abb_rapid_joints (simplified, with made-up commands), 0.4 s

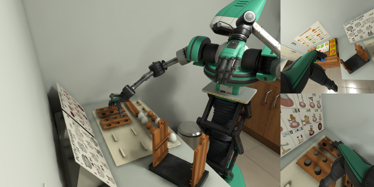R joints 35 56 -37 81 22 -96 119, 483 -539 106, 16 -10 -98, -26 -97 6, 96, tips 15 -33 109, 22 127 110, 4 128 110, -12 127 107, -30 123 86. L joints 97 37 -51 107 69 -113 56, 456 125 512, 0 0 -100, -100 0 0, 96, tips 15 12 123, 21 -106 124, 4 -106 125, -13 -107 122, -28 -104 102. Torso joints 328. Base. Camera 1245 402 829, -66 -61 -44, -66 75 -4
T_ROB_R: MoveAbsJ [35.2,56.4,-36.9,81.2,22.1,-96.2,118.8], v10, fine, tool0;
T_ROB_R: g_MoveTo 96.0;
T_ROB_R: Set_thumb [14.8,-33.1,108.6];
T_ROB_R: Set_index [21.5,126.6,109.7];
T_ROB_R: Set_middle [3.9,127.6,110.4];
T_ROB_R: Set_ring [-12.3,127.3,107.3];
T_ROB_R: Set_little [-29.9,122.7,86.4];
T_ROB_L: MoveAbsJ [97.2,37.3,-51.1,106.8,69.0,-112.8,56.3], v10, fine, tool0;
T_ROB_L: g_MoveTo 96.0;
T_ROB_L: Set_thumb [15.1,12.0,123.1];
T_ROB_L: Set_index [21.1,-105.7,124.2];
T_ROB_L: Set_middle [4.0,-106.2,125.3];
T_ROB_L: Set_ring [-12.5,-106.9,121.6];
T_ROB_L: Set_little [-28.1,-104.4,102.2];
Set_torso [327.6];
Set_base [0.0,0.0,0.0];

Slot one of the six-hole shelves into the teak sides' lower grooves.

T_ROB_R: MoveAbsJ [39.6,49.1,-36.7,66.3,20.7,-96.2,120.4], v150, fine, tool0;
T_ROB_R: Set_thumb [15.4,-32.9,108.8];
T_ROB_R: Set_ring [-12.1,127.7,107.2];
T_ROB_R: Set_little [-30.3,122.1,86.9];
T_ROB_L: MoveAbsJ [97.2,37.3,-51.0,106.8,69.1,-112.8,56.4], v10, fine, tool0;
